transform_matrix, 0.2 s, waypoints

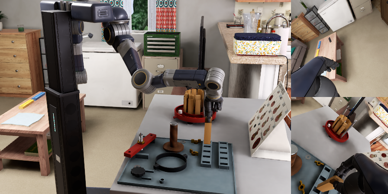R 247 -645 179, 0 0 -100, 79 61 0, 3, tips 15 37 124, 23 54 125, 7 55 125, -10 43 56, -22 42 51. L 238 448 255, 0 -9 -100, -48 -87 8, 96, tips 15 12 123, 21 -106 124, 4 -106 125, -13 -107 122, -28 -104 102. Base. Camera -802 -1464 715, 61 72 -32, 76 -65 -1
right matrix: -0.611 0.792 -0.001 0.247 0.792 0.611 -0.002 -0.645 -0.001 -0.002 -1.000 0.179; gripper: 0.003; thumb: 0.015 0.037 0.124; index: 0.023 0.054 0.125; middle: 0.007 0.055 0.125; ring: -0.010 0.043 0.056; little: -0.022 0.042 0.051
left matrix: 0.879 -0.477 -0.004 0.238 -0.476 -0.875 -0.093 0.448 0.040 0.083 -0.996 0.255; gripper: 0.096; thumb: 0.015 0.012 0.123; index: 0.021 -0.106 0.124; middle: 0.004 -0.106 0.125; ring: -0.013 -0.107 0.122; little: -0.028 -0.104 0.102
base: 0.000 0.000 0.000

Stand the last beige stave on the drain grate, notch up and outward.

right matrix: -0.665 0.747 -0.002 0.268 0.747 0.665 -0.001 -0.624 0.000 -0.002 -1.000 0.213; gripper: 0.000; thumb: 0.017 0.053 0.118; index: 0.021 0.045 0.122; middle: 0.006 0.048 0.121; little: -0.021 0.042 0.051
left matrix: 0.879 -0.477 -0.004 0.238 -0.476 -0.875 -0.093 0.448 0.041 0.084 -0.996 0.255
